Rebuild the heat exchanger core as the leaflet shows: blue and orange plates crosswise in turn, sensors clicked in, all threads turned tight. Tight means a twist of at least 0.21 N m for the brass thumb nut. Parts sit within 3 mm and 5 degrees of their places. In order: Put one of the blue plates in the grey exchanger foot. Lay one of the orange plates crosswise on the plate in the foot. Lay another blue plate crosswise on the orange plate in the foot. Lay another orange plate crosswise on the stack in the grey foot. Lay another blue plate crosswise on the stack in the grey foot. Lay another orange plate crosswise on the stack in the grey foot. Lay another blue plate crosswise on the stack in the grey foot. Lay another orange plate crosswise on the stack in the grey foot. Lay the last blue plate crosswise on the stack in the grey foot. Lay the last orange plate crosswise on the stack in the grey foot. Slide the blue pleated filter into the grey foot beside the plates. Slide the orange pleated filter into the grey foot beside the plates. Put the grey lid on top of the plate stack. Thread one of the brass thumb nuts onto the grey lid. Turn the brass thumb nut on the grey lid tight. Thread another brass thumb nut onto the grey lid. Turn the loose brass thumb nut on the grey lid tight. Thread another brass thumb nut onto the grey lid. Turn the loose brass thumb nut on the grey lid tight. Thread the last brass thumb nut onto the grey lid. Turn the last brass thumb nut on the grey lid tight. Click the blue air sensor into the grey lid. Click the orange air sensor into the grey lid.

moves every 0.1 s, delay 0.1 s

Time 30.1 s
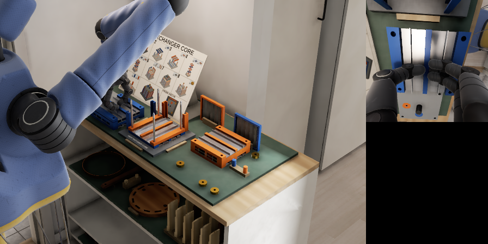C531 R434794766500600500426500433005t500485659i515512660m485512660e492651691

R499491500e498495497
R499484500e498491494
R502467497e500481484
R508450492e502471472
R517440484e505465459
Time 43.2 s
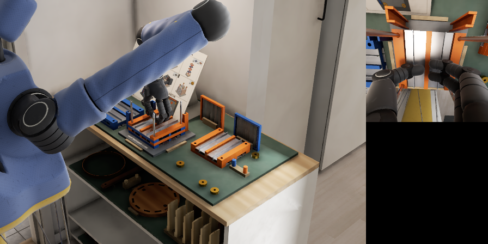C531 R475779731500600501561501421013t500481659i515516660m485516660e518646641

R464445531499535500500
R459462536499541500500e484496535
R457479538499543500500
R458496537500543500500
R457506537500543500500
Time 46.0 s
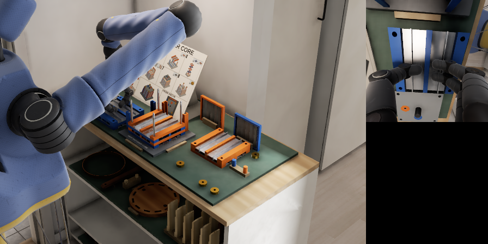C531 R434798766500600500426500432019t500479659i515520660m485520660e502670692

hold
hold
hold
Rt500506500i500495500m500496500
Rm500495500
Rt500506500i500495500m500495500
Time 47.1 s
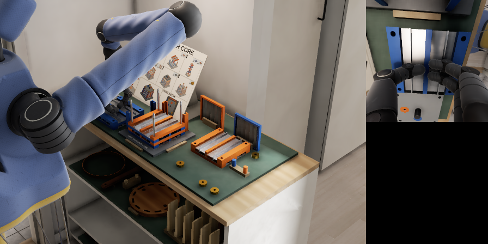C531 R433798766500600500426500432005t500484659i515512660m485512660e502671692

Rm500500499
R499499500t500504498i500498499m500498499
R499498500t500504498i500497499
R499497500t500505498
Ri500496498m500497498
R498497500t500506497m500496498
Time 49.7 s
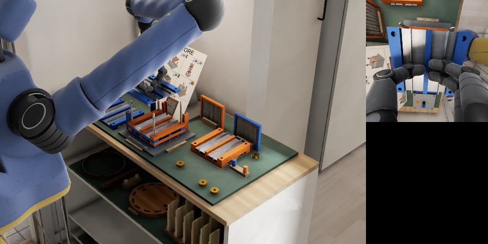C531 R474757731500600500426500432005t500485659i515512660m485513660e517642634

R508514492e508510494
R501508497
hold
R498498500
hold
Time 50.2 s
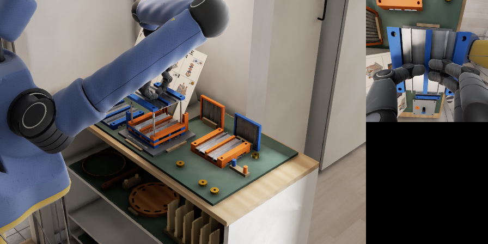C531 R476761729500600500426500432005t500485659i515512660m485513660e519644633

R499499500500501500500
R499504501
R500510501
R500514501
R499517500
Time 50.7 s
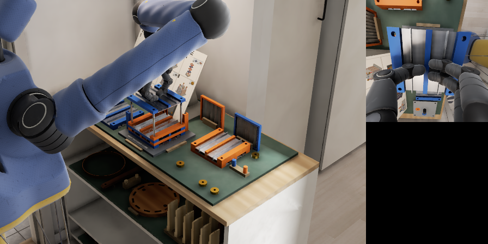C531 R477766729500600500426500433005t500486659i515513661m485513660e520647634

R498527500e508516508
R498538500i500495497m500495498e510522511
R498543500e511526513
R499540499e511526511
R499528499e508519507
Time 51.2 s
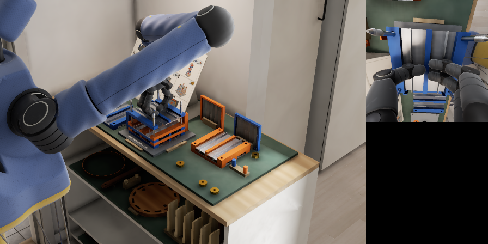C531 R477784729500600499426499433005t500485659i515512660m485513661e525657640

R498516499
R498505500
hold
R499498500
hold
R499499500t500504497i500496498m500496498
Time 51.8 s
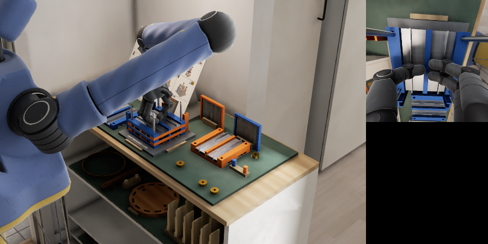C531 R477789729500600500426500433005t500485659i515512660m485512661e526660641

Rt500501499i500499499m500499499
Rt500499500i500501500m500501500
R498494500t500498500i500503500m500503500
R499486500500501499500t500496500i500504500m500504500
R502469499500504499500t500494500i500507500m500507500
R506453496500508500500i500505500e494478477
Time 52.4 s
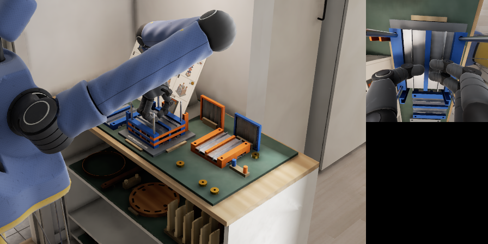C531 R478780729500600500423500436015t500480659i515518660m485518661e525657639

R517442492500520500500e495475465
R527440487500532500500m500501500e496478459
R536446484500540500500e499485458
R539457483499544500500e499489462
R540474483499545500500e494485468
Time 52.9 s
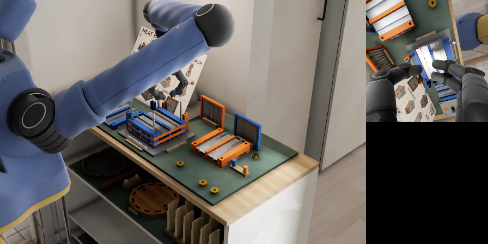C531 R494754721500600501400500494019t500479659i515519660m485520661e523646619

R539489483499545500500e488479474
R538496483499545500500e494488476
R538498482500544500500e504504477
R540504481500537499500e510514478
R540512481499528499500e511518482
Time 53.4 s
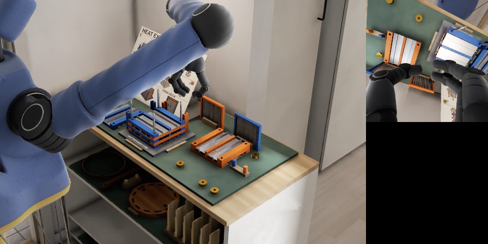C531 R513754713499600501419499559019t500478659i515519660m485520661e522643605

R539527482499517499500e514524485
R538542483500507499500e516529488
R536553483e518533490
R534558484
R524556488e518540496
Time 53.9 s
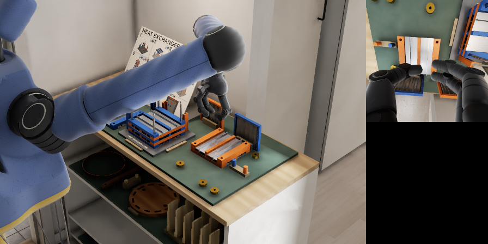C531 R536779703499600500430499572019t500478659i515519660m485520661e530658599

R514550493
R505536497
R500521499
R498509500500500499500
hold
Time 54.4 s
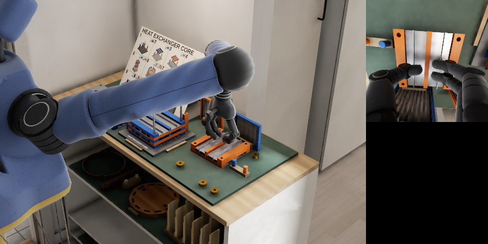C531 R538793702500600500430500571019t500478659i515519660m485520661e535669600

hold
R499504500
R499510501500501499500
R499511501
R498508501
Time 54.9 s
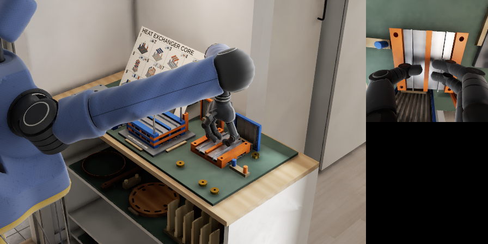C531 R539797702500600500431500572019t500478659i515519660m485520661e535671601

R498503500
hold
hold
hold
Rt500505500i500496500m500495500
Rt500506500i500495500
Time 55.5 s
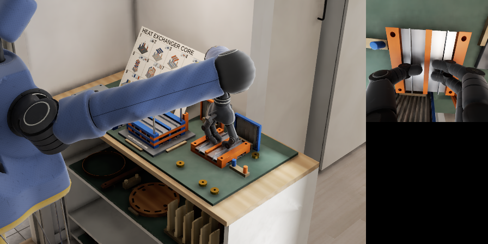C531 R538798702501600500431500572017t500479659i515519660m485519660e536672601

Ri500495500m500495500
Rt500504500i500495500m500494500
Rt500503500i500495500m500495500
Rt500499500i500495500m500494500
Rt500500498i500499499m500498498
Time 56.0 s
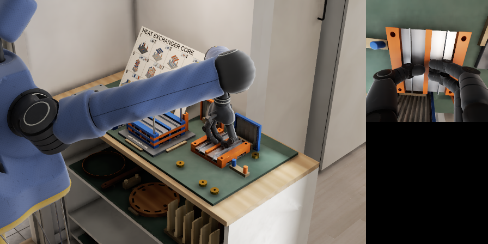C531 R538798702501600500431500572005t500484659i515512661m485512661e536671601

Rt500503497i500499498m500497497
Rm500499498
R499498500t500504498i500498499m500498499
R499497500m500497499
Rt500504498i500497499m500496499
R498496500t500505498
R498495500
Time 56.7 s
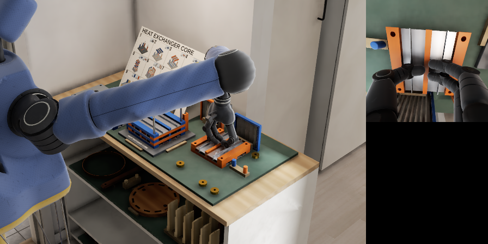C531 R538798702501600500431500572005t500485659i515512660m485512660e536671601

R498494500t500506497i500496498m500495498
R499491501
R498485501e498493499
R493468503e494484497
R486451506e491477497
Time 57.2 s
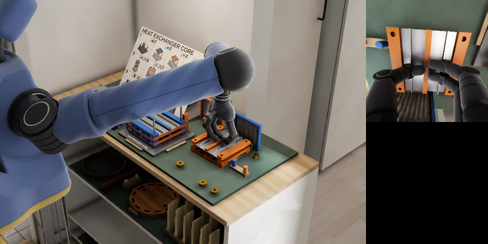C531 R538791703501600500431500572005t500485659i515512660m485512661e534667600

R473441512e488472502
R462438518500501500500e486468509
R454439521e484467514
R452443522499501501500e484469517
R452458521499501501500e481467521
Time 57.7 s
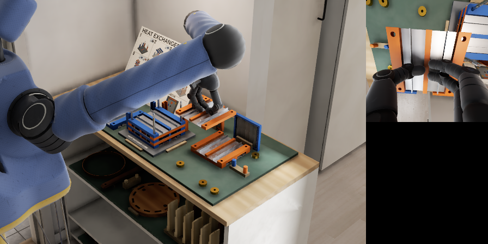C531 R516759712501600501431500573005t500485659i515512660m485512661e526650604

R452474522e480467524
R451487522e485478527
R451495522500501501500e492490528
R452499521e495496528
R452500521e495497529
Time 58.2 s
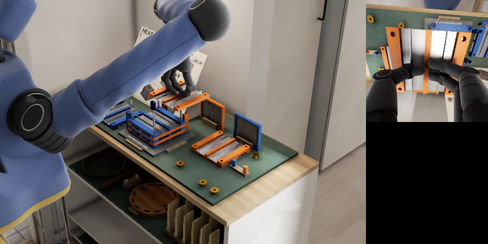C531 R494754721501600500432501574005t500485659i515512660m485512661e518639618

R454504520e495500531
R458509518e497503530
R469514513e501507524
R483514507e504509514
R493509502
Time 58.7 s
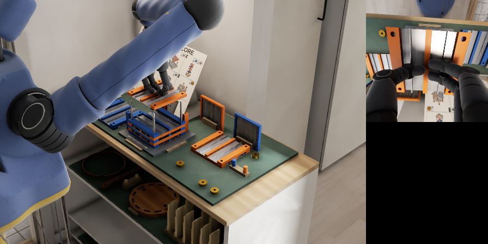C531 R477761729501600500433501574005t500485659i515512660m485512661e516639633

R497503500
hold
hold
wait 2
R498498501i500495498m500494497
hold
